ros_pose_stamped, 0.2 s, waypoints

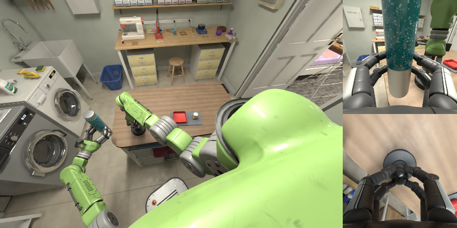R 598 -70 94, 1 0 -100, 46 -89 0, 15, tips 19 -15 146, 18 16 146, -18 16 146, -18 -17 145. L 613 121 202, 70 -71 0, -71 -70 0, 51, tips 18 33 146, 18 -34 146, -18 -34 146, -18 32 146. Base. Head -34 54. Camera 96 -41 819, 48 -33 -81, -56 -83 0
right_pose: {position: {x: 0.5981, y: -0.0703, z: 0.0940}, orientation: {x: -0.971, y: -0.239, z: -0.003, w: 0.000}}
right_gripper: {position: 0.0151}
right_thumb: {thumb_x: 0.0192, thumb_y: -0.0151, thumb_z: 0.1457}
right_index: {index_x: 0.0184, index_y: 0.0160, index_z: 0.1459}
right_middle: {middle_x: -0.0184, middle_y: 0.0160, middle_z: 0.1457}
right_ring: {ring_x: -0.0184, ring_y: -0.0166, ring_z: 0.1453}
left_pose: {position: {x: 0.6127, y: 0.1207, z: 0.2015}, orientation: {x: 0.654, y: -0.272, z: 0.652, w: 0.273}}
left_gripper: {position: 0.0505}
left_thumb: {thumb_x: 0.0182, thumb_y: 0.0325, thumb_z: 0.1457}
left_index: {index_x: 0.0184, index_y: -0.0340, index_z: 0.1461}
left_middle: {middle_x: -0.0184, middle_y: -0.0343, middle_z: 0.1461}
left_ring: {ring_x: -0.0184, ring_y: 0.0324, ring_z: 0.1458}
base: {forward: 0.0000, left: 0.0000, turn_left: 0.000}
head: {pan: -0.597, tilt: 0.946}

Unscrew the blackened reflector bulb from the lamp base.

right_pose: {position: {x: 0.5973, y: -0.0696, z: 0.0952}, orientation: {x: -0.972, y: -0.237, z: -0.003, w: 0.001}}
right_gripper: {position: 0.0000}
right_thumb: {thumb_x: 0.0187, thumb_y: -0.0086, thumb_z: 0.1432}
right_index: {index_x: 0.0189, index_y: 0.0060, index_z: 0.1424}
right_middle: {middle_x: -0.0179, middle_y: 0.0065, middle_z: 0.1427}
right_ring: {ring_x: -0.0179, ring_y: -0.0077, ring_z: 0.1423}
left_pose: {position: {x: 0.6120, y: 0.1209, z: 0.2022}, orientation: {x: 0.653, y: -0.271, z: 0.652, w: 0.273}}
left_gripper: {position: 0.0359}
left_thumb: {thumb_x: 0.0183, thumb_y: 0.0054, thumb_z: 0.1367}
left_index: {index_x: 0.0174, index_y: 0.0069, index_z: 0.1292}
left_middle: {middle_x: -0.0194, middle_y: 0.0065, middle_z: 0.1293}
left_ring: {ring_x: -0.0194, ring_y: -0.0068, ring_z: 0.1308}
